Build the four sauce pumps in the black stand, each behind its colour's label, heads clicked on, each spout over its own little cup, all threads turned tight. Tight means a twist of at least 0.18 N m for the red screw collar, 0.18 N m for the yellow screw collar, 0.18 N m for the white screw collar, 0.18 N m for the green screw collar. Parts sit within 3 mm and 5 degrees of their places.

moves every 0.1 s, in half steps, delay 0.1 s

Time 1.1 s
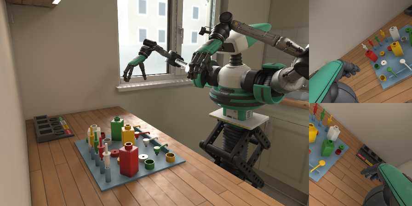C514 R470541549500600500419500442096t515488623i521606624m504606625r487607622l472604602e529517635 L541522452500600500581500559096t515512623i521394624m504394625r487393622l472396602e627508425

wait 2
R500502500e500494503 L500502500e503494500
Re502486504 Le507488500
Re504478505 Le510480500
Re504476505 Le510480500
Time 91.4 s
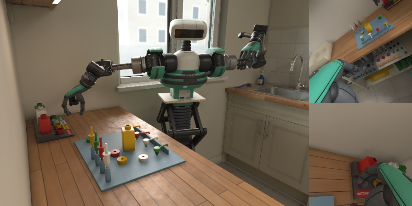C514 R406570480500600500400500494042t515518625i523576626m506575626r491540566l479539559e419528567 L619522537500600500575500566096t515512623i521394624m504394625r487393622l472396602e671517613

R564488450498464499500
R565488451498464499500
R569490454500462500500
R573492454500462500500
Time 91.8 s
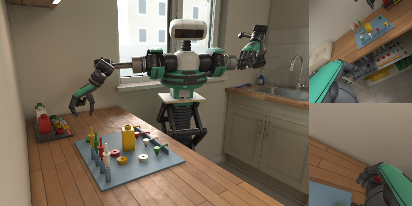C514 R420567469500600500405500467042t515518625i523576626m506575626r491540566l479539559e420525561 L619522537500600500575500566096t515512623i521394624m504394625r487393622l472396602e671517613

R573492454500464500500
R578492458498464499500
R582496463498464499500
R586498467500464500500
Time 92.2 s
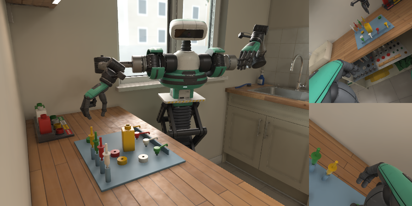C514 R437566459500600500418500443042t515518625i523576626m506575626r491540566l479539559e421522553 L619522536500600500575500566096t515512623i521394624m504394625r487393622l472396602e671517613

R592502473500464500500
R597506486498466499500
R597512499498468499500
R585514513500478500500
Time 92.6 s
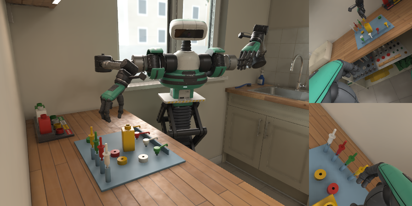C514 R457567455500600500436500423042t515518625i523576626m506575626r491540566l479539559e424519546 L619522536500600500575500566096t515512623i521394624m504394625r487393622l472396602e671517613

R563514519501488498500
R534508515
hold
hold
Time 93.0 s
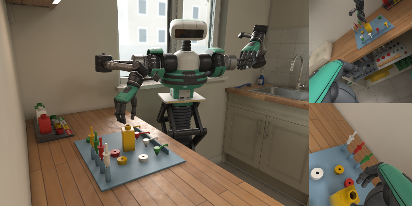C514 R468569458500600500443500418042t515518625i523576626m506575626r491540566l479539559e425519543 L619522536500600500575500566096t515512623i521394624m504394625r487393622l472396602e671517613

R498500499
R500502500t500501500i500499500
R498516499
R497530498
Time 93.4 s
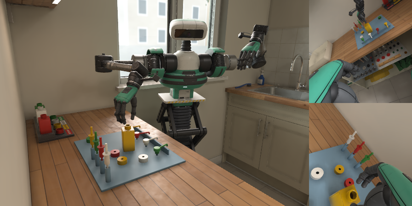C514 R468570458500600500442500418041t515519625i523575626m506575626r491540566l479539559e425519543 L619522536500600500575500566096t515512623i521394624m504394625r487393622l472396602e671517613

R498534499
R500528500
R500516500
hold
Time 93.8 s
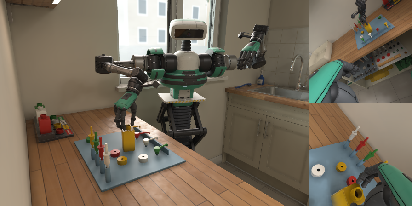C514 R468576458500600500442500418041t515519625i523575626m506575626r491540566l479539559e425520543 L619522536500600500575500566096t515512623i521394624m504394625r487393622l472396602e671517613

hold
hold
R500498500500498500500t500506500i500494500m500494500
Rt500512500i500488500m500488500
R500500500500500500500t500512500i500487500m501488500
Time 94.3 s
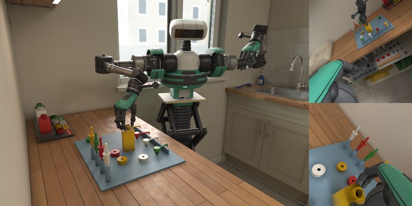C514 R468577458500600500443500418034t515522625i523571626m506572626r491540566l479539559e425520543 L619522536500600500575500566096t515512623i521394624m504394625r487393622l472396602e671517613

R500500500500504500500t500503499i500498499m500498499
R500500500500502500500t501511497i499495498m500496498r500500499l500501499
R499496504500498500500t502522492i499491496m499491495r500500497l500500497
R500474520t503527490i498486496m500487495
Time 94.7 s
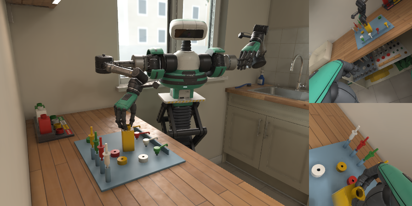C514 R468577458500600500442500418020t515530624i523565625m506565625r491540565l479539559e426520543 L619522536500600500575500566096t515512623i521394624m504394625r487393622l472396602e671517613

R497452538499498502500r500500497l501500497
R475448558500498503500i498486496m500487495r500500497
R446454570502496504500l501501498
R427464573502494504500r499500497l500500498
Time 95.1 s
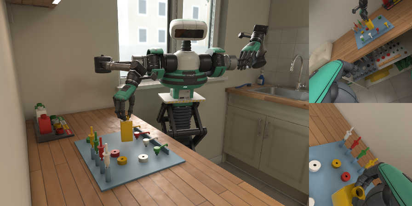C514 R464568467499600500444499417018t516531624i524564625m507564625r491540561l480539555e422521550 L619522536499600500575500566096t515512623i521394624m504394625r487393622l472396602e671517613

R418472569502492504500
R413480565504492505500t502525490r500501497l500500498e493538609
R411482561502492507500
R408484559502492507500
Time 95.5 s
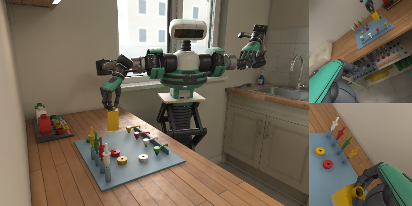C514 R446562482495600501449498414018t516531624i524564625m507564625r490540558l479540553e418528573 L619522537499600500575500566096t515512623i521394624m504394625r487393622l472396602e671517613

R406488558502492507500r499501499l500501499
R405490555502492507500
R403492551502492507500e522522571
R401494547504492505500r500501499l500501499e521520555
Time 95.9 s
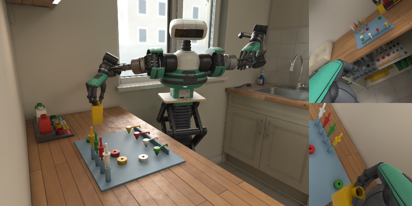C514 R425560494490600502454497411018t516531624i524564625m507564625r490541557l479541552e422533594 L619522537499600500575500566096t515512623i521394624m504394625r487393622l472396602e671517613

R401496544504492505500e519516541
R398496542502492507500e517510535
R397498539502492507500e512506524
R396502533502492507500e507500515
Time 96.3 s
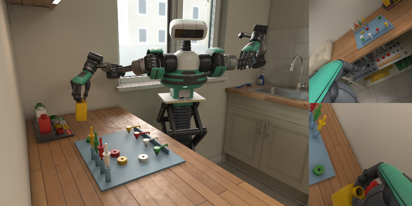C514 R403559503486599503460497408018t516531624i524564625m507564625r490542556l478542551e426537604 L619522536500600500575500566096t515512623i521394624m504394625r487393622l472396602e671517613

R396506528502492507500e502502504
R395508522502494507500e495500489
R393510514502494507500e490494480
R394514502502494507500e485494467
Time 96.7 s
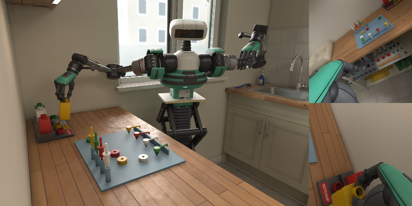C514 R380560508482598504465498406018t516531624i524564625m507564625r490542556l478542551e426537605 L619522537499600500575501566096t515512623i521394624m504394625r487393622l472396602e671517613

R399518493502494507500
R416520483
R438518477500498503500
R466510482
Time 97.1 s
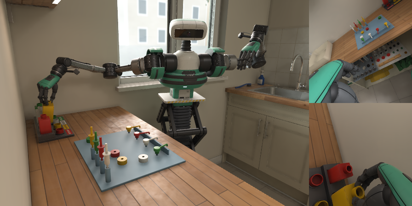C514 R360564506480598505469498405018t516531624i524564625m507564625r490542556l478542551e423535596 L619522537500600500575500566096t515512623i521394624m504394625r487393622l472396602e671517613

hold
hold
hold
hold
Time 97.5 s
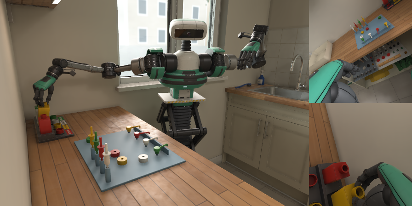C514 R357565505479598505469498405018t516531624i524564625m507564625r490542556l478542551e421534592 L619522537500600500575500566096t515512623i521394624m504394625r487393622l472396602e671517613

hold
hold
R501500498
hold
hold
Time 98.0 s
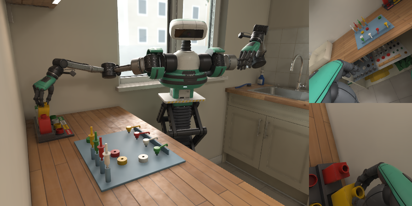C514 R357565505479598505469498405018t516531624i524564625m507564625r490542556l478542551e421534592 L619522536500600500575500566096t515512623i521394624m504394625r487393622l472396602e671517613

hold
R499508502499492502500
R498516503499488502500
R498518503499490502500
R500514500
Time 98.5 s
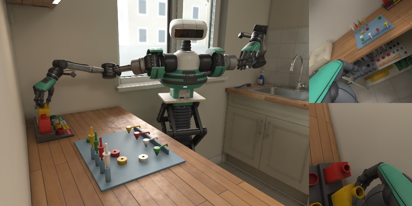C514 R357567505478597503473497404018t516531624i524564625m507564625r490542556l478542551e422535593 L619522536500600500575500566096t515512623i521394624m504394625r487393622l472396602e671517613

R501510498
R502508497
R508504493t502524491i497485495r500501500
R514500491
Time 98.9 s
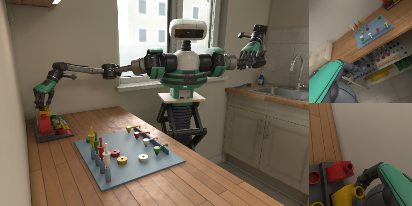C514 R357570505477597502475497403018t516531624i524564625m507564625r490542556l478542551e422536593 L619522537500600500575500566096t515512623i521394624m504394625r487393622l472396602e671517613

R517498500
R515500511
R505500506498500496500
R497502498499500492500
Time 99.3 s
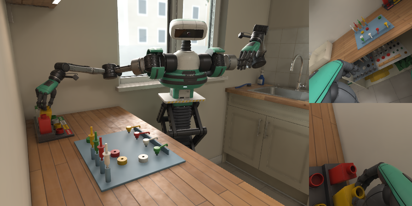C514 R360570505477597502475497403018t516531624i523564625m506564625r490543556l478542551e422536595 L619522536500600500575500566096t515512623i521394624m504394625r487393622l472396602e671517613

R488504496498500489500
R483506503498500486500
R479506505497500483500
R478506506496500482500
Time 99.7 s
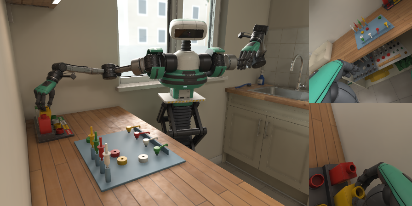C514 R358571504485599501475497403018t516531624i523564625m506564625r490543556l478542551e422536592 L619522536500600500575500566096t515512623i521394624m504394625r487393622l472396602e671517613

R476506505496500482500
R476508505497500483500
R485504504497500490500
hold
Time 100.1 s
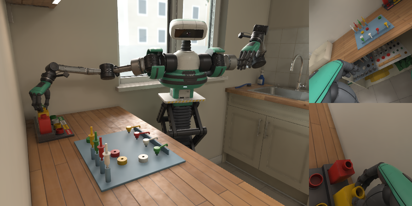C514 R353572505498600498475498403018t516531624i523564625m506564625r490543556l478542551e420535585 L619522537500600500575500566096t515512623i521394624m504394625r487393622l472396602e671517613

R500498500500502500500
hold
hold
R500500500
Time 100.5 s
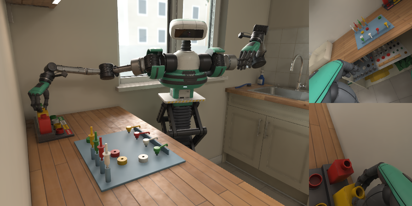C514 R353573506500600498474498403018t516531624i523564625m506564625r490543556l478542551e420535584 L619522537500600500575500566096t515512623i521394624m504394625r487393622l472396602e671517613

hold
hold
R500498503
hold
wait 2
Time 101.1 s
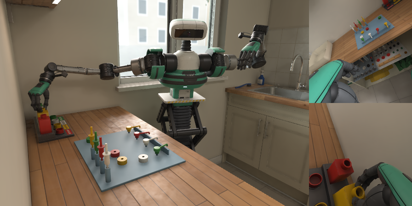C514 R353573506500600498474498403018t516531624i523564625m506564625r490543556l478542551e420535584 L619522537500600500575500566096t515512623i521394624m504394625r487393622l472396602e671517613

R497506500
R494512501
R494514501
R497514500
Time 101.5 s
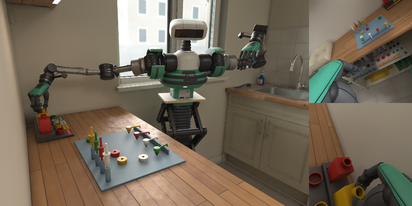C514 R352574506500600498474498403018t516531624i523564625m506564625r490543556l478542551e420535584 L619522537500600500575500566096t515512623i521394624m504394625r487393622l472396602e671517613

hold
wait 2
R500502500t501524491m499488495
Rt500519494i499489497m499491497
R500502500500498500500t500506498i500496499m500497499
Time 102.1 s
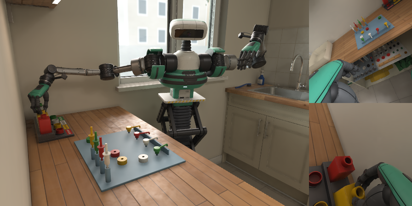C514 R352576506500600498474498403018t516531624i523564625m506564625r490543556l478542551e420535583 L619522537500600500575500566096t515512623i521394624m504394625r487393622l472396602e671517613

Rt500499500i500501500m501500500
R500502500500500500500t500499500i499501500m501501500
R499502502500502500500t500498500i499502500m500502500
Rt500498500i500502500m500502500
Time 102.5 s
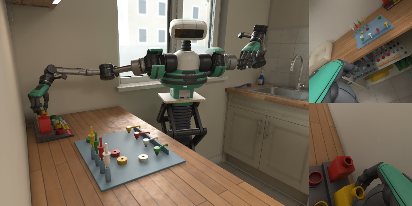C514 R352576506500600498475498403021t515529624i524566626m506565625r490543556l478542551e420535583 L619522537499600500575500566096t515512623i521394624m504394625r487393622l472396602e671517613

R501498498500498500500t500493500i500506500m500506500r500499501l500499501
R509474491t500489501i500508500m500508500r500498504l501498503
R520448480500500500500i500506500m500506500l501498505
R542446459500502500500t500496500i500502500r500499507l500499503e498496499
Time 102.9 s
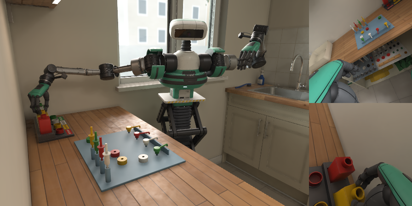C514 R352574505500600498475498403034t515523624i523572626m506571625r490541558l478540552e420535583 L619522537500600500575500566096t515512623i521394624m504394625r487393622l472396602e671517613

R563458437l500500502
R573468427497502500500t500501500r500500504l500500502
R575476424r500500502
R577482425498502499500l500500502
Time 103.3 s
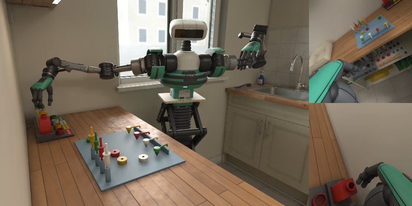C514 R365564494499600497474497404040t515519624i523574626m506574625r490540564l478539556e420534583 L619522537500600500575500566096t515512623i521394624m504394625r487393622l472396602e671517613

R577484425498502499500r500500501
R577486425499502502500l500500502
R577488422499502502500e497490460
R578490423497502500500l501500501
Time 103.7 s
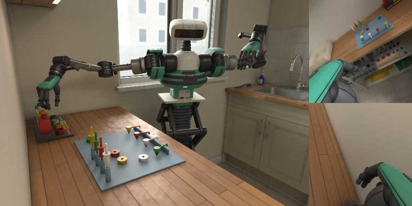C514 R381561477499600496472496404039t515520624i523574626m506574625r490540566l478539558e419530579 L619522537500600500575500566096t515512623i521394624m504394625r487393622l472396602e671517613

R578490423
R577492425497502500500
R575492424
R578494423497502500500
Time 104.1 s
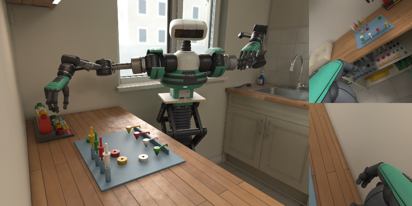C514 R398559461498600495471495404039t515520624i523574626m506574625r490540566l479539559e419527569 L619522537500600500575500566096t515512623i521394624m504394625r487393622l472396602e671517613

R578496423497504500500
R578498423
R575498424
R577498425497502500500
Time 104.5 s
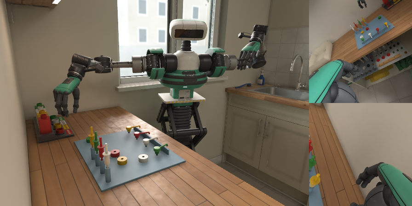C514 R415558444498600494469494405039t515520624i523574626m506574625r490540566l479539559e421522555 L619522537500600500575500566096t515512623i521394624m504394625r487393622l472396602e671517613

R578498423
R578500423497502500500e537478423
R578502423e544478423
R577504425496502502500e550478425
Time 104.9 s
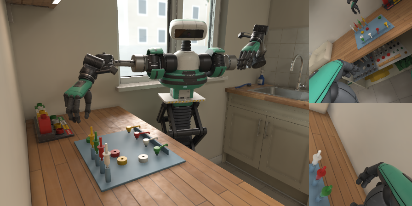C514 R432558428498600493468493406039t515520624i523574626m506574625r490540566l479539559e428517538 L619522537500600500575500566096t515512623i521394624m504394625r487393622l472396602e671517613

R577508425
R576510427497502500500
R571516430499502502500
R557522442499502502500
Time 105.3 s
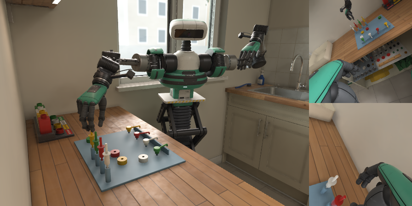C514 R449560411497600492467492406039t515520624i523574626m506574625r490540566l479539559e441514522 L619522536500600500575500566096t515512623i521394624m504394625r487393622l472396602e671517613

R542528459
R521520478
R505506494497500500500
hold
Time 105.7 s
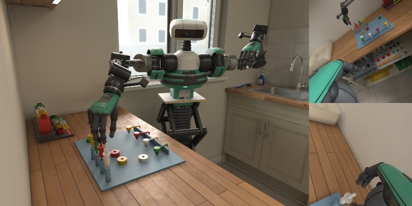C514 R459565402497600492466492406039t515520624i523574626m506574625r490540566l479539559e453516513 L619522536500600500575500566096t515512623i521394624m504394625r487393622l472396602e671517613

hold
hold
hold
R498518499
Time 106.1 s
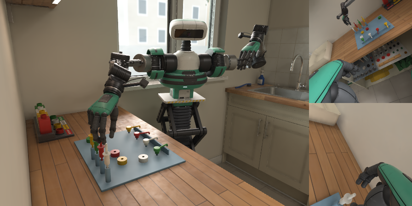C514 R459565402497600491466491407039t515520624i523574626m506574625r490540566l479539559e452516513 L619522537500600500575500566096t515512623i521394624m504394625r487393622l472396602e671517613

R497538500
R497550500
R498552499
R500544500
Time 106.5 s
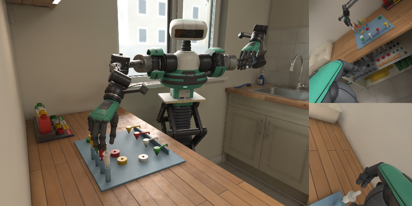C514 R458572402497600491466491406039t515520624i523574626m506574625r490540566l479539559e452518513 L619522537500600500575500566096t515512623i521394624m504394625r487393622l472396602e671517613

R500532500e504506498
R500518500
hold
hold
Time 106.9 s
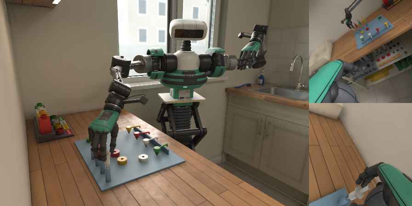C514 R458579402497600491466491407039t515520624i523574626m506574625r490540566l479539559e453521512 L619522536500600500575500566096t515512623i521394624m504394625r487393622l472396602e671517613

hold
Rt500506500i500494500m500494500
R500500500500498500500t500511500i500488500m500489500
R500500500500500500500t500512500i500487500m500488500
R499498502500502500500t500511500m500488500
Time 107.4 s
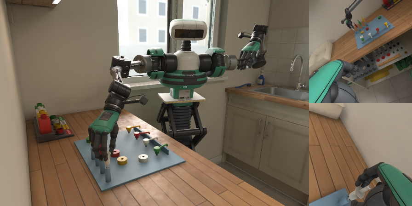C514 R458579402497600491466491406024t515527625i524565626m506566625r490540566l479539559e453521512 L619522536500600500575500566096t515512623i521394624m504394625r487393622l472396602e671517613

R502498501t500504500i500494500m500495500
R500494500500498500500
R500468500t500506498i500496499m500497498
R496436499500500500500t501512496i499495498m500495497r500500497l500500498
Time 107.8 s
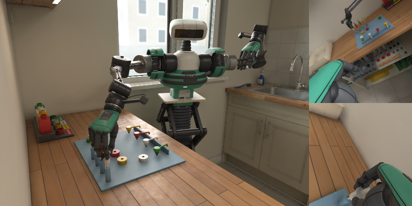C514 R458578402497600491466491406013t515531625i524559626m506560626r490540566l479539559e453521512 L619522536500600500575500566096t515512623i521394624m504394625r487393622l472396602e671517613

R478422499500502500500t501517494i499493497m499493496
R454426499t501515495r500500497l501500497
R429440512500502500500i499493498m499491497r500500497
R415456532502504501500r500500497l501501498
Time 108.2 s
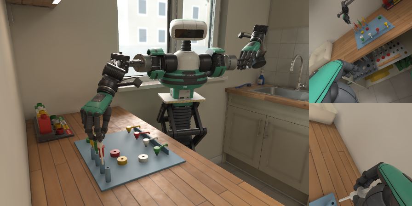C514 R452563402497600491466491407009t516535624i524557625m506560625r490540563l479539557e452516513 L619522537499600500575500566096t515512623i521394624m504394625r487393622l472396602e671517613

R412466550502504501500r500500497l500500498e443484545
R415472559500504500500
R419476567500504500500r500500497l500500498
R422476569502504501500
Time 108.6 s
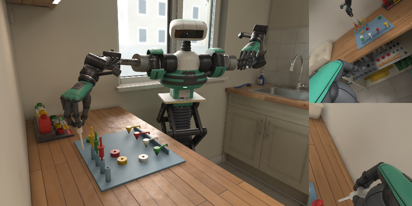C514 R433556412496600491463490408008t516535624i524556625m505559625r491540560l479539554e441514523 L619522536500600500575500566096t515512623i521394624m504394625r487393622l472396602e671517613

R424480573503506500500
R426482575503506500500r499501498l500501498
R427482576502506501500
R426484577502504501500
